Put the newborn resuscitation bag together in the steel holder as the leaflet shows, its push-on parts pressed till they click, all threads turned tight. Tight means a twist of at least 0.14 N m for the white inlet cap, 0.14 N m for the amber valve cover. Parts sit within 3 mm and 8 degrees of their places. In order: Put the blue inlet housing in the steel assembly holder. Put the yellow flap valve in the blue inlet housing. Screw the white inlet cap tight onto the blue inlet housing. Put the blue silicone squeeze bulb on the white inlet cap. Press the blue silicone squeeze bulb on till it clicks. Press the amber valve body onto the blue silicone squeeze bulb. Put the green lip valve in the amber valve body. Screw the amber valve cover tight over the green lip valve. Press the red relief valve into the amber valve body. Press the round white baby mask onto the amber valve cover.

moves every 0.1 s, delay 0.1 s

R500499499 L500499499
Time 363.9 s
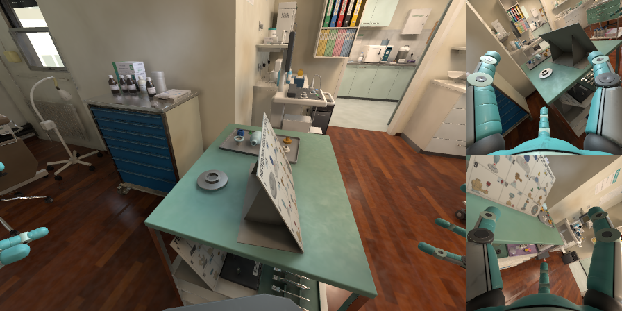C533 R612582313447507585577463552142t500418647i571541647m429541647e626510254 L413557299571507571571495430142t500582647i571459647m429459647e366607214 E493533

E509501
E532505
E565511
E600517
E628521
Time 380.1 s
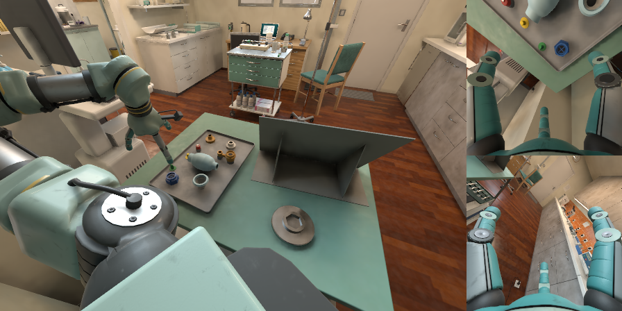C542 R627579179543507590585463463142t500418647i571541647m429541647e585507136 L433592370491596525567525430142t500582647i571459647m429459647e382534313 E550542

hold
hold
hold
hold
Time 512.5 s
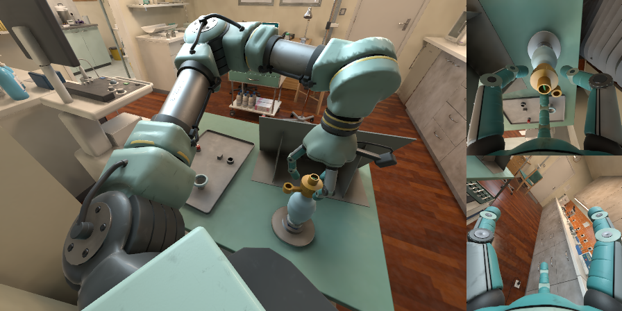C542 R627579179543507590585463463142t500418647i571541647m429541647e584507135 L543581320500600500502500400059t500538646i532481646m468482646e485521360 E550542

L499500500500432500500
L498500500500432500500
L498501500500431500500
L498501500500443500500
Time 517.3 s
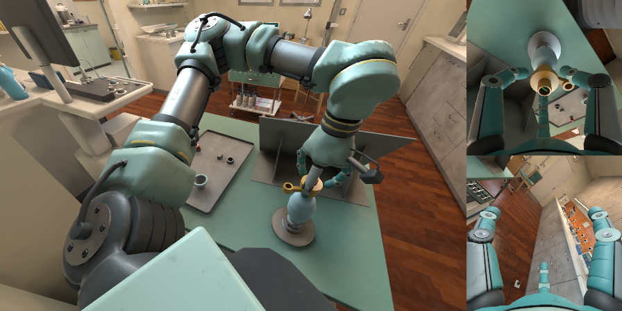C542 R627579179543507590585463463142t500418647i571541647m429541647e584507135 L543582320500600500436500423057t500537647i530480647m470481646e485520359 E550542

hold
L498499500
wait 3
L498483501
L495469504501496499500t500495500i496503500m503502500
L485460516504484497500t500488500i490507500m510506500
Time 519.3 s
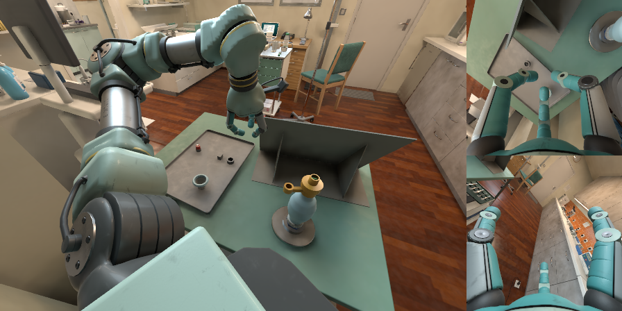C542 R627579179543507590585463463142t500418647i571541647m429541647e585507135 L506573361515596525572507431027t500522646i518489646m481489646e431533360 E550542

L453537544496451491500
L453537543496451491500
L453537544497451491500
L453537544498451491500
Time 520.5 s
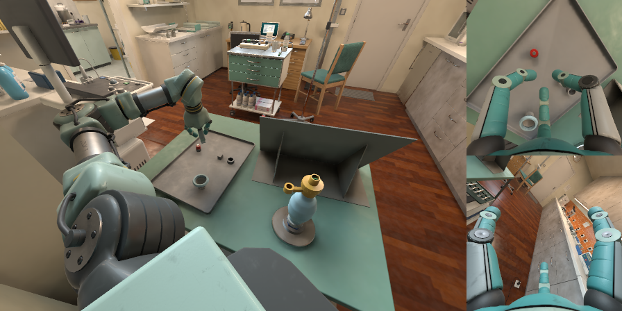C542 R627579179543507590585463463142t500418647i571541647m429541647e585507135 L463609404500596529562477575030t500523647i520488646m480488646e406560347 E550542

hold
L496501503501496499500
hold
hold
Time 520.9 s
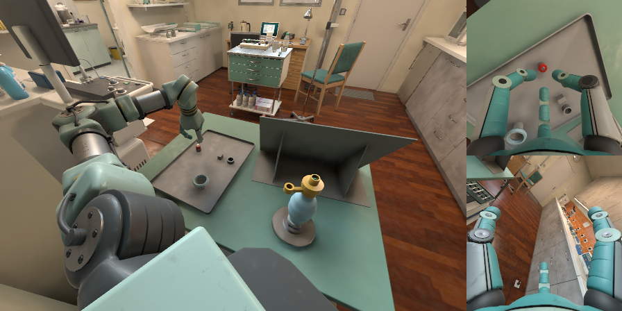C542 R627579179543507590585463463142t500418647i571541647m429541647e585507135 L457613409498596529545475586030t500523647i520488646m480488646e405561347 E550542

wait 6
L500498498
hold
hold
L500499499
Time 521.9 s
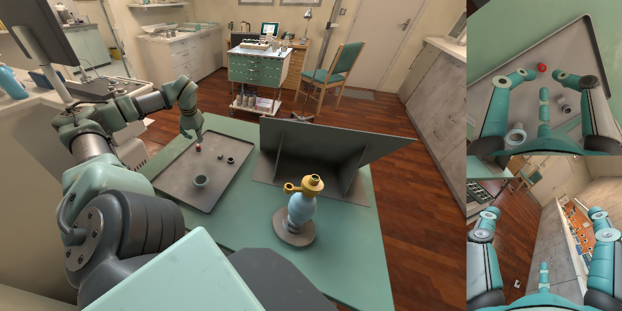C542 R627579179543507590585463463142t500418647i571541647m429541647e585507135 L458613409499596530545474586030t500523647i520488646m480488646e405561346 E550542

hold
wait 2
L499507503492500500500
L498515506485500499500
L498523510478500499500
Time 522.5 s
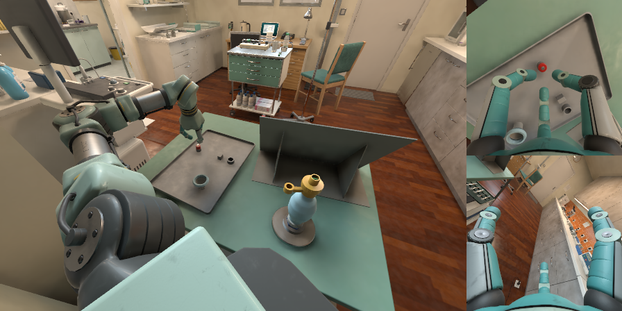C542 R627579179543507590585463463142t500418647i571541647m429541647e585507135 L458614410498596526545477586030t500523647i520488646m480488646e405561347 E550542

L497526511478499498500
L498525509482499499500
L498523506488499499500
L499521502494500499500
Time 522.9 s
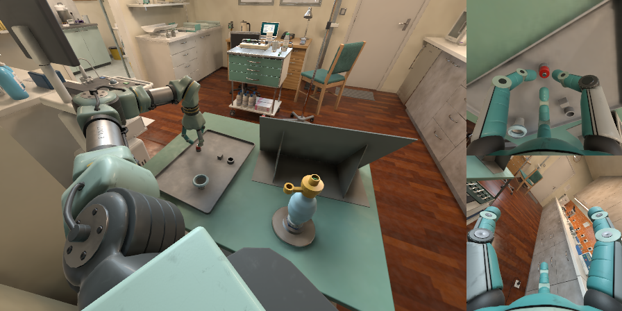C542 R627579179543507590585463463142t500418647i571541647m429541647e585507135 L457623412499600503544497590030t500523647i520488646m480488646e414554354 E550542

Re500500500 L499519500e508504505
L499513499
hold
hold
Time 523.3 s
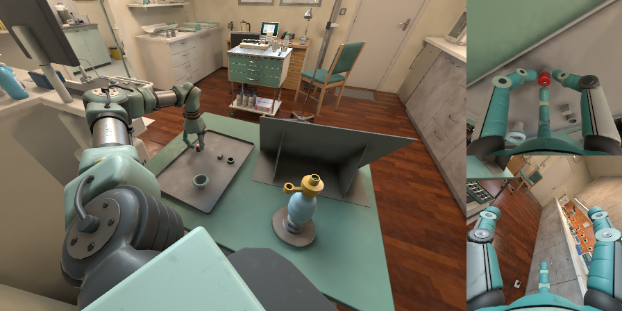C542 R627579179543507590585463463142t500418647i571541647m429541647e585507135 L457629413500600500544500590030t500523647i520488646m480488646e418554356 E550542

Lt500496500i497502500m503502500
Lt500495500i496502500m504502500
Lt500495500m504502500
Lt500495500i496502500m504502500
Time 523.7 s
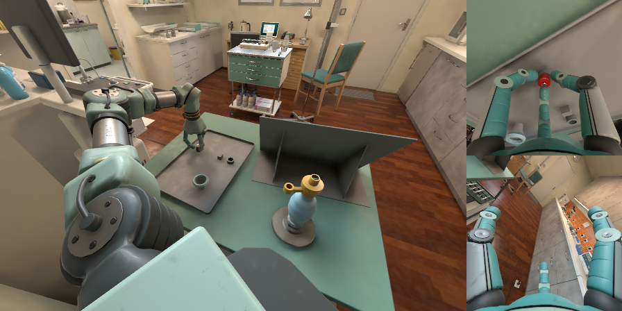C542 R627579179543507590585463463142t500418647i571541647m429541647e585507135 L457629413500600500544500590024t500520647i517490646m483490646e418554356 E550542

Lt500495500i496502500m504503500
Lt500495500i496503500m504503500
Lt500496498i496503498m504503498
Lt500489494i486508492m514508492
Lt500481489i477513484m523513484
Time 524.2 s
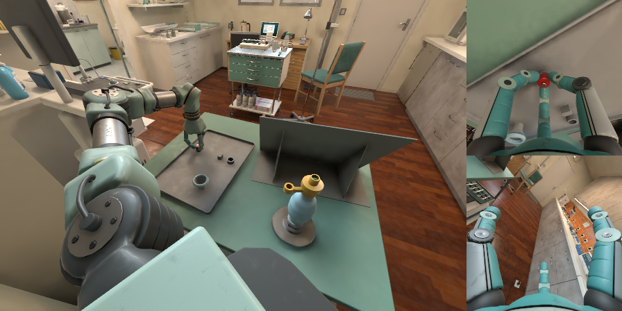C542 R627579179543507590585463463142t500418647i571541647m429541647e585507135 L457629413500600500544500590018t500516647i515491647m485491647e418554356 E550542

Lt500479488i475515482m525515482
hold
Lm524514483
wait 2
L500483499
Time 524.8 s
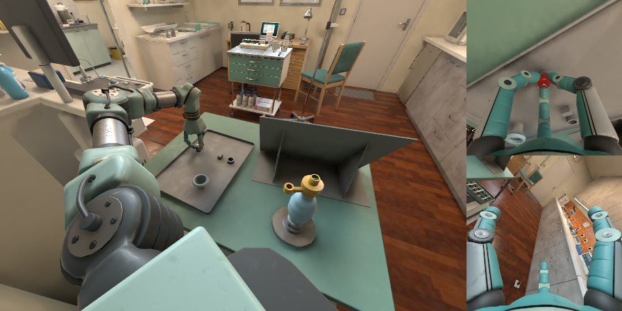C542 R627579179543507590585463463142t500418647i571541647m429541647e585507135 L457629413500600500544500590014t500515646i513492646m487492646e418554356 E550542

L501467498
L507452492501500499500
L514447485502501499500
L526449474504501498500
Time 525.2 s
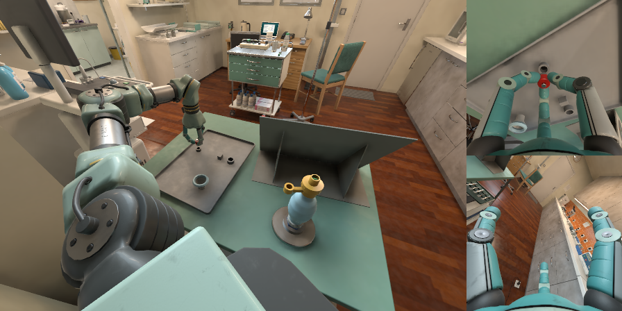C542 R627579179543507590585463463142t500418647i571541647m429541647e585507134 L458620412501600500544499590014t500515646i513492646m487492646e417554355 E550542

L535453465505501498500
L541457459506501497500
L544459456506502497500
L544460455506502497500
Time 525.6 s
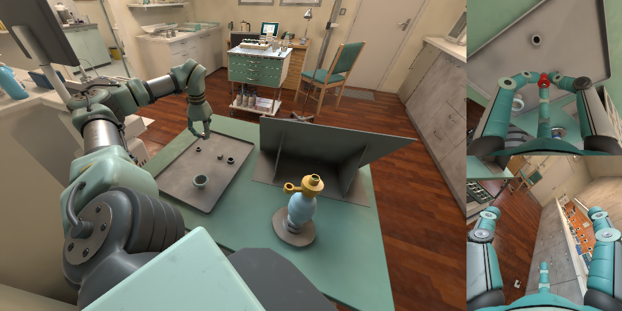C542 R627579179543507590585463463142t500418647i571541647m429541647e585507135 L469605401503600506545493589014t500515646i513492646m487492646e413553353 E550542

L544460455506502497500
L544460455506502496500
L544460456506502496500
L544461455505502496500e522477511
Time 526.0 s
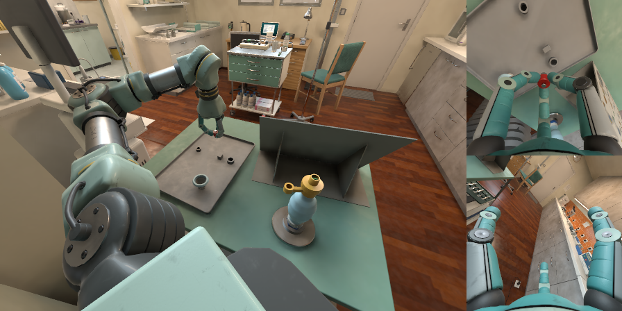C542 R627579179543507590585463463142t500418647i571541647m429541647e585507135 L483592387507599514547485587014t500515646i513492646m487492646e415551354 E550542

L544463454505502497500
L544465452
L544469449502502499500
L544473447
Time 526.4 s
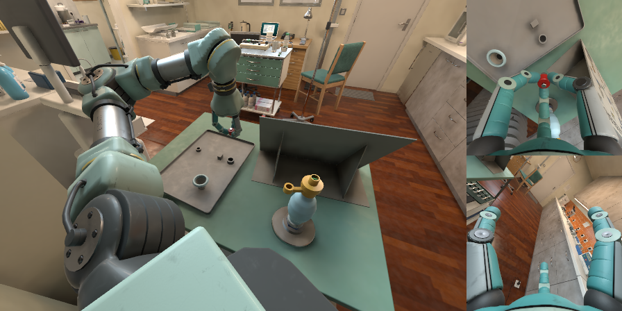C542 R627579179543507590585463463142t500418647i571541647m429541647e585507135 L497581373510598519548478585014t500515646i513492646m487492646e422544358 E550542

L543477444499502500500
L542482442497502501500e553468511
L540487441495502503500e558469509
L539492439493502504500e562473507
